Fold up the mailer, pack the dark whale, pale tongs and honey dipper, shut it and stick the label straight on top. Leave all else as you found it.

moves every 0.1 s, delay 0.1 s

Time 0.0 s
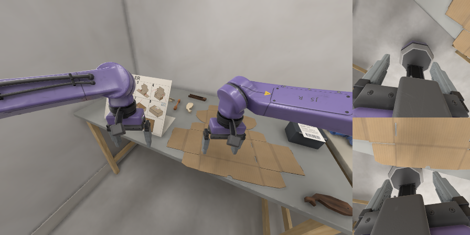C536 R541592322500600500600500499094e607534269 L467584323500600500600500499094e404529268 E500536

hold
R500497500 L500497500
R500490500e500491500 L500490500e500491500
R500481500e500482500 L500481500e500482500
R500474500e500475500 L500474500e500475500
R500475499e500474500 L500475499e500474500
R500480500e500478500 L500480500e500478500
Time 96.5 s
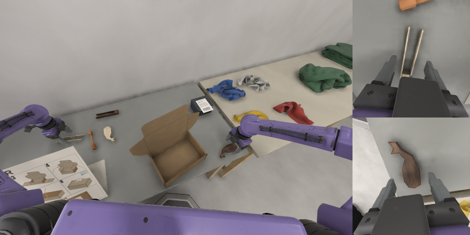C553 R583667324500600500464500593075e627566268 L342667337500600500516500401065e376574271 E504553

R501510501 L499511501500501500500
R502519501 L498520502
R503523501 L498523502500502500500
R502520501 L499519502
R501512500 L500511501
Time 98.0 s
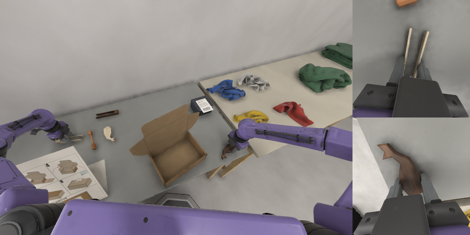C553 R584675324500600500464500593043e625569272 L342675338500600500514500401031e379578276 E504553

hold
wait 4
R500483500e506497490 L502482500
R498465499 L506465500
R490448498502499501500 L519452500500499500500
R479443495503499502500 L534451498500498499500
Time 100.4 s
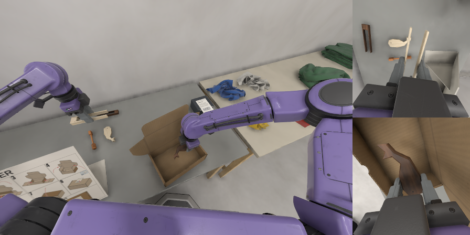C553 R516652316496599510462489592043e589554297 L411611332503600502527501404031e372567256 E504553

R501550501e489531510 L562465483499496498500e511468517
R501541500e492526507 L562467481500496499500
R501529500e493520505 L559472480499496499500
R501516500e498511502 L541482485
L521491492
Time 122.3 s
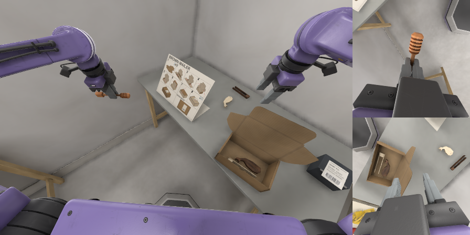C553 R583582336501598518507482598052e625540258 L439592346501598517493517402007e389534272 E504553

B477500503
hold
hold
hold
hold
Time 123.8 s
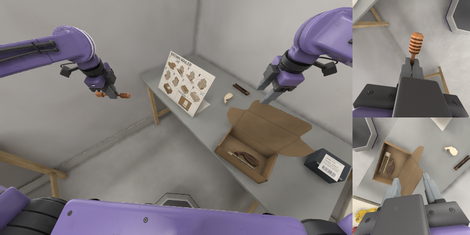C553 R583582335501598517507483598052e625540255 L439592346502599517493517402007e389534269 E504553

B498500476
R501500499 L501500500 B496500462
R503500498 L503499499 B495500450
B494500439
B494500430
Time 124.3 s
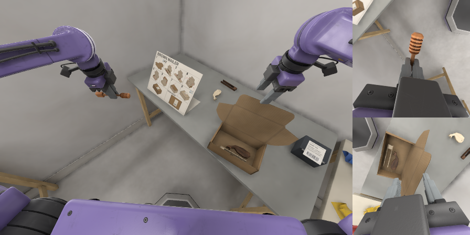C553 R583582335501599517507483598052e624540257 L439592346502599517493517402007e388534266 E504553

L501500500 B493501424
B492501421
R500499499 B492501420
R501499498 B493501421
B493501424
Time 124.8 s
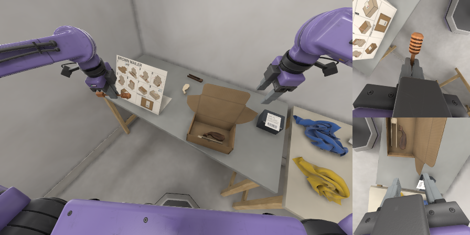C553 R583582335501598517507483598052e624540258 L439592346501599517493517402007e387534266 E504553

B493501430
B494500439
R498500500 B495500449
L498500500 B497500461
R498500501 B498500473
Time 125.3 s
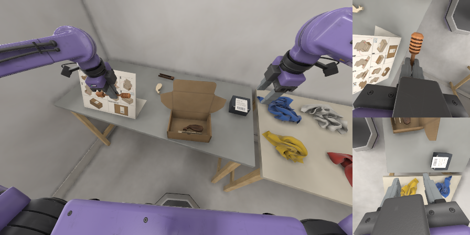C553 R583582335501598517507483598052e624540256 L439592346501599517493517402007e388534267 E504553

B499500487
R498500502 L498500500
hold
hold
hold
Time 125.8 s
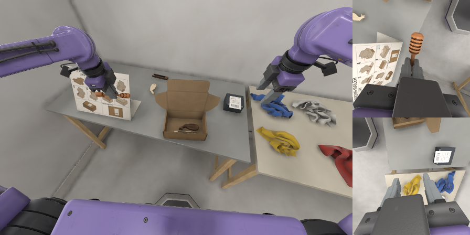C553 R583582335501598517507483598052e625540254 L439592346502599517493517402007e389534269 E504553

hold
hold
R500502500 L500502500
R500506500e500507500 L500507500e500507500
R500513500e500513500 L500513500e500513500
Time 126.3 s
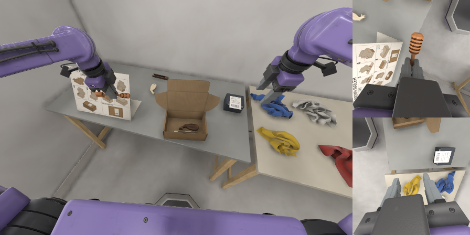C553 R583582336501598517507483598052e625540254 L439592346501599517493517402007e389534268 E504553

R500520500e500520500 L500519500e500520500
R500525500e500523500 L500524500e500523500
R500530500e501527500 L500530500e499526500
R500530500e501527500 L500531500e499527501
R500526500e500526500 L500526500e500526500
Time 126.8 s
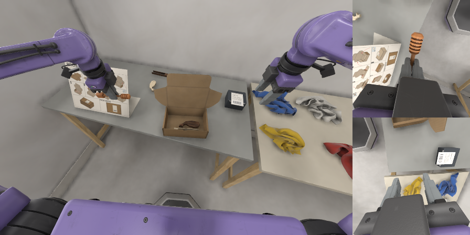C553 R583584336501599517507483598052e625539254 L439594346501599517493517402007e388533269 E504553

R500525500e500526500 L500525500e500526500
R500525500e500526500 L500525500e500526500
R500526499e500526500 L500526499e500526500
R500526500e500526500 L500526500e500526500
R500526500e500526500 L500526500e500526500
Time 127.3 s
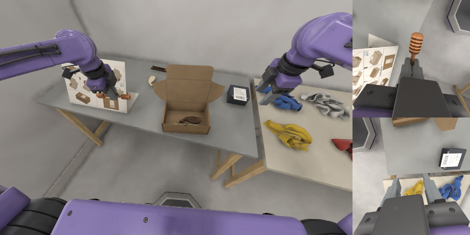C553 R583584335501598517507483598052e625539255 L439594346501599517493517402007e388533269 E504553

R500524500e500525500 L500525500e500525500
R500524500e500524500 L500524500e500524500
R500523500e500524500 L500523500e500524500
R500523500e500524500 L500523500e500524500
R500523500e500524500 L500523500e500524500
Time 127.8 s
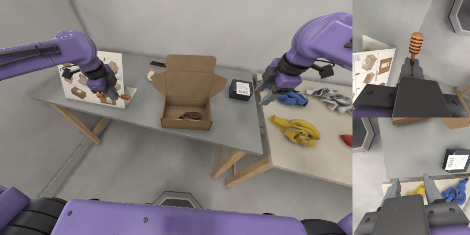C553 R583584336501598517507483598052e625540255 L439594346501599517493517402007e388533269 E504553

R500524500e500524500 L500524500e500524500
R500524500e500524500 L500524500e500524500
R500524499e500524500 L500524500e500524500
R500524499e500524500 L500524500e500524500
R500522500e500523500 L500522499e500523499
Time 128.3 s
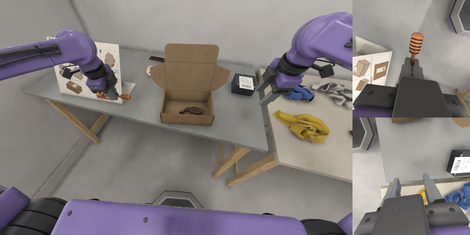C553 R583584335501598517507483598052e625540255 L439594346502599517493517402007e388534269 E504553

R500517500e499521500 L500517499e501522499
R500511500e498515500 L500510500e501516499
L500504500e501508499
hold
hold
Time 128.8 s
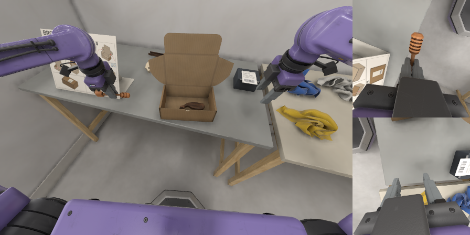C553 R583582335501598517507483598052e625540254 L439592346502599517493517402007e389534268 E504553

hold
hold
L522499507501500500500
L545497513
L564495517502500501500
L568495518503500501500e547480531
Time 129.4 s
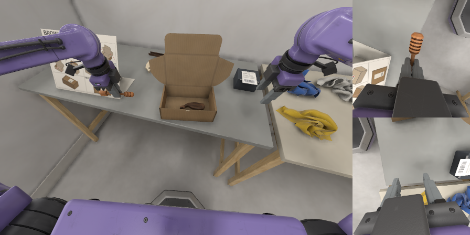C553 R583582335501598517507483598052e625540255 L445591348501598518493518402007e394531272 E504553

L568494517504500500500
L566494516
L566494516503500499500
L567495516504500499500
L568498517504500499500e553500522
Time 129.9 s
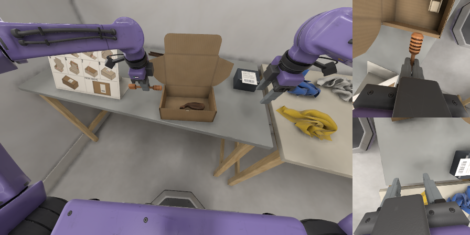C553 R583582335501598517507483598052e625540254 L474589355500598521493521402007e416523285 E504553

L567502517504500499500e553506522
L565509519505501499500e553511521
L560518520506501499500e551515519
L548532521505501498500
L533544520504500498500
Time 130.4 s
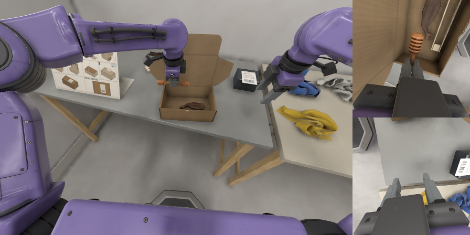C553 R583582335501598517507483598052e625540254 L503591363500596527493527404007e440525294 E504553

L517551517
L506552514502500499500
L501550511
L500548509e506522513
L500538506e504519511
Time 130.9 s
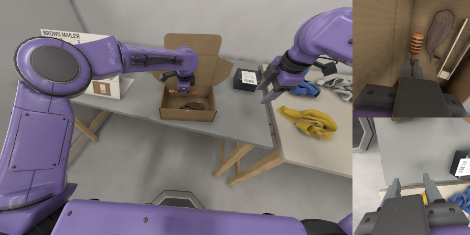C553 R583582335501598517507483598052e625540254 L512612370502595530494530405007e450535301 E504553

L500528504
L499514501
hold
hold
L500500500
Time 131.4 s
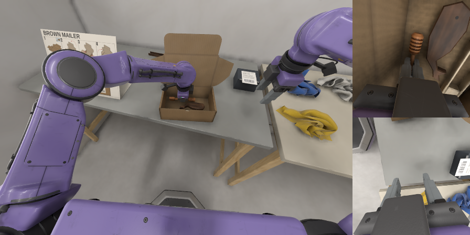C553 R583582335501598517507483598052e625540254 L512624372502595531494531405007e451541304 E504553

hold
R499500503 L500500500500500500510
R493498518496500503500 L500500500500500500509
R486497536492500505500 L500496499
R481496550490500506500 L500480497
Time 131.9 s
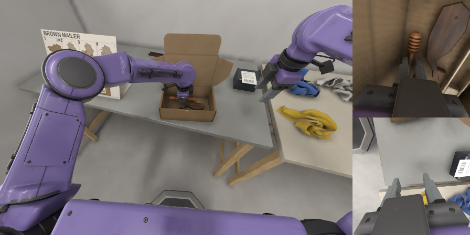C553 R582582339499599515507485599052e623539256 L512623372502595531494531405016e451541304 E504553

R481497555491499506500 L499460493
R484497555493499505500e455502553 L498444489
R487497555496500504500e453509552 L497440486
R490498555498500502500e449515550 L488441484497500499500
R492499553 L476444483493500498500
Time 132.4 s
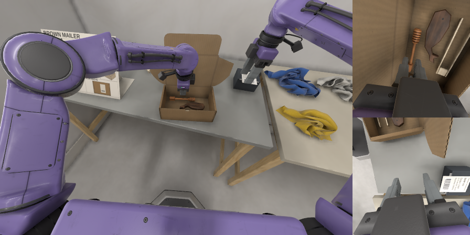C553 R575580363491600502507499600052e604536280 L511604368502595531493531405016e448533299 E504553

R495501536 L459451483490500497500e458485487
R497500518 L447459485489501497500e452490488
L438469488489501497500e449496488
L434477492490501498500e451500488
L431485500490500499500e456506491
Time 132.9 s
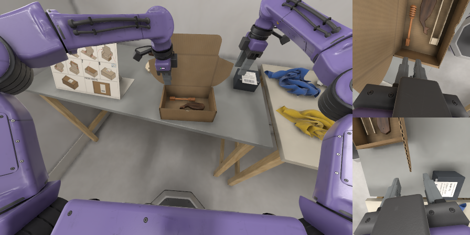C553 R573580374491600502507499600052e589542292 L492585361507598518494518402016e431526293 E504553

L430490508490500499500
L436493521490500499500
R500500500 L446495533490501500500
L470498546493500501500
L492500553496500501500
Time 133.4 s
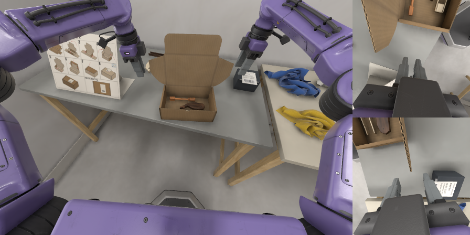C553 R574580375491600502507498600052e590542292 L464580369509600503493504400016e418530293 E504553

L505502542
L506501523
hold
hold
hold
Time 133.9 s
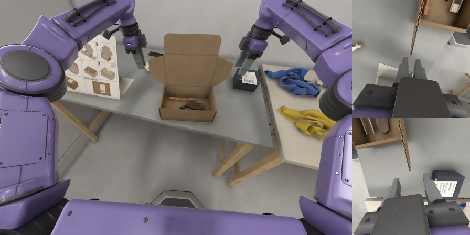C553 R573580374491600502507498600052e589541292 L464580382509600501493502400016e433539303 E504553

L500501501500500500500
L501501501
hold
R500500499
hold
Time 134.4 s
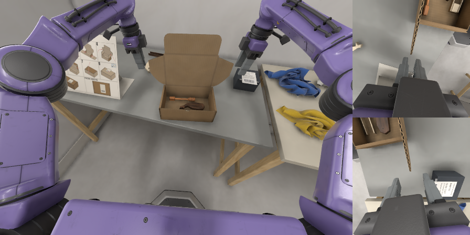C553 R573580374491600502507498600052e589541292 L464581382509600501493502400016e433539303 E504553

R501500500
hold
hold
hold
R486502501500500500492 L513502500500500500528
R473505503 L526505501
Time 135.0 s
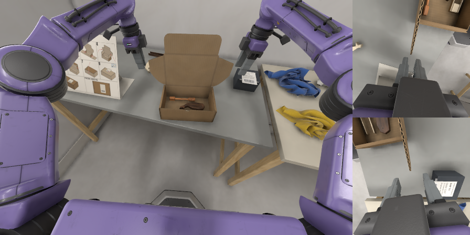C553 R574580374491600502507498600052e589542292 L464581382509600501493502400016e433539303 E504553

R463507504 L536507500500501500500
R465507504 L535507499
R475505502 L524505498
hold
hold
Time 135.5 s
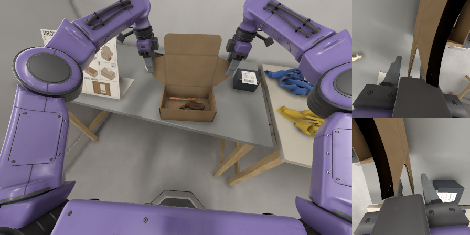C553 R561583376491600502507499600044e583542294 L477583382509600501492502400044e441540304 E504553

L500499500
hold
hold
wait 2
R500499499 L499500500
hold
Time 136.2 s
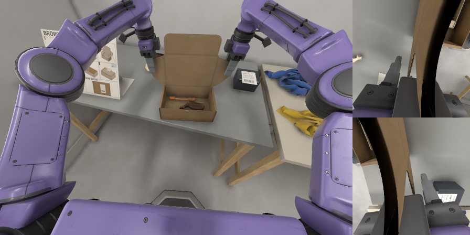C553 R560583376491600502507498600044e583542294 L478583382509600501492502400044e441540304 E504553

hold
hold
R499499500500500500460 L500500500500500500460
R499499500500500500460 L500500500500500500460
R499500500500500500460 L500500499500500500477
R500500500500500500485
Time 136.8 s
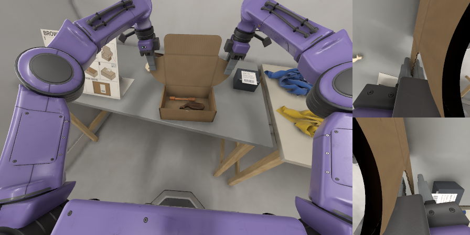C553 R560583376491600502507498600015e583541294 L477583382509600501492502400007e441540304 E504553

hold
hold
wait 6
R500500496500510500500 L500500496500490500500
R499500491500521500500 L500500492500479500500e487489493
R496500486500534500500 L502500486500466499500
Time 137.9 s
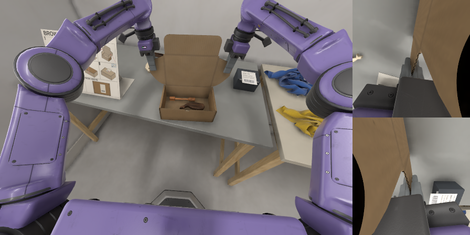C553 R560583375491600502509499600007e583541293 L477583381509600501495501400006e441540304 E504553

R494501482500541501500e516480481 L504500482500459499500
R490501481501547501500e513478479 L507501480501453499500
R487501481501550501500 L510501480502451499500
R484501483501551501500 L513501482501450499500
R482501486500550501500 L515500484500450498500
